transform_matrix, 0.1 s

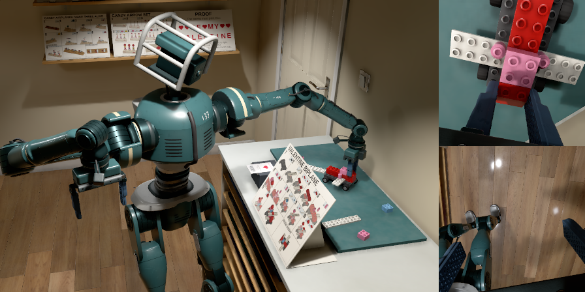R 330 -384 415, 0 1 -100, -2 -100 -1, 110. L 170 763 92, 0 0 -100, -30 95 0, 30. Base. Camera 1366 -686 1136, -75 48 -46, 53 85 1
right matrix: 1.000 -0.017 0.002 0.330 -0.017 -1.000 0.005 -0.384 0.002 -0.005 -1.000 0.415; gripper: 0.110
left matrix: -0.954 -0.300 0.004 0.170 -0.300 0.954 -0.001 0.763 -0.003 -0.002 -1.000 0.092; gripper: 0.030
base: 0.000 0.000 0.000

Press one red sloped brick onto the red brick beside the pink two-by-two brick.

right matrix: 1.000 -0.017 0.002 0.331 -0.017 -1.000 0.001 -0.380 0.002 -0.001 -1.000 0.417
left matrix: -0.955 -0.296 0.000 0.170 -0.296 0.955 -0.006 0.763 0.002 -0.006 -1.000 0.090; gripper: 0.020
